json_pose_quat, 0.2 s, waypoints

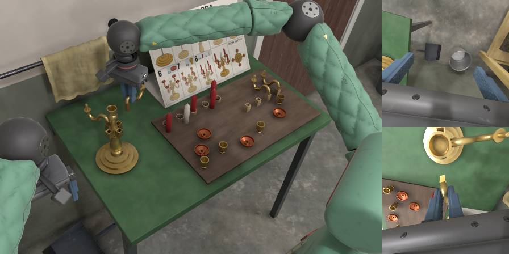R 761 112 222, 0 -2 -100, 91 41 -1, 11. L 499 470 301, 0 0 -100, 0 100 0, 110. Base. Camera 21 532 1019, 50 -46 -74, -62 -79 7
{"right": {"position": [0.761, 0.112, 0.222], "rotation": [0.004, 0.545, 0.838, -0.009], "gripper": 0.011}, "left": {"position": [0.499, 0.470, 0.301], "rotation": [0.001, 0.000, -1.000, 0.000], "gripper": 0.110}, "base": [0.000, 0.000, 0.000]}

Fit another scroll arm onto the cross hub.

{"right": {"position": [0.768, 0.145, 0.215], "rotation": [0.006, 0.578, 0.816, -0.006], "gripper": 0.000}, "left": {"position": [0.499, 0.470, 0.300]}, "base": [0.000, 0.000, 0.001]}
